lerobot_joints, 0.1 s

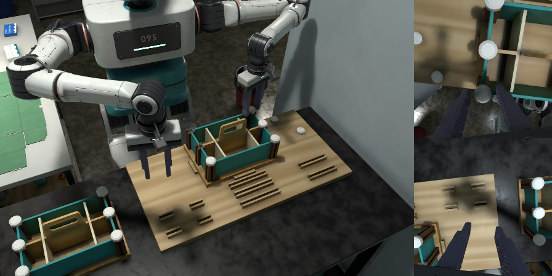R joints 105 19 -96 78 -76 92 -112, 514 -82 217, 0 0 -100, -17 -99 0, 44. L joints 110 86 -108 142 -88 90 76, 278 315 133, 0 0 -100, 35 -94 0, 48. Torso joints 299. Base. Camera 1124 -184 986, -64 25 -72, 34 94 2
{"right_j1.pos": 105.2, "right_j2.pos": 19.5, "right_j3.pos": -96.0, "right_j4.pos": 78.2, "right_j5.pos": -76.0, "right_j6.pos": 92.2, "right_j7.pos": -112.2, "right_grip.pos": 34, "left_j1.pos": 110.3, "left_j2.pos": 86.2, "left_j3.pos": -108.5, "left_j4.pos": 141.6, "left_j5.pos": -88.2, "left_j6.pos": 90.1, "left_j7.pos": 75.9, "left_grip.pos": 37, "t1.pos": 298.6, "forward.pos": 0.0, "left.pos": 0.0, "turn_left.pos": 0.0}

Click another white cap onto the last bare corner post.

{"right_j1.pos": 105.2, "right_j2.pos": 19.5, "right_j3.pos": -96.0, "right_j4.pos": 78.3, "right_j5.pos": -76.0, "right_j6.pos": 92.1, "right_j7.pos": -112.2, "right_grip.pos": 34, "left_j1.pos": 111.1, "left_j2.pos": 86.9, "left_j3.pos": -107.4, "left_j4.pos": 141.6, "left_j5.pos": -86.8, "left_j6.pos": 91.4, "left_j7.pos": 74.8, "left_grip.pos": 37, "t1.pos": 298.7, "forward.pos": 0.0, "left.pos": 0.0, "turn_left.pos": 0.0}
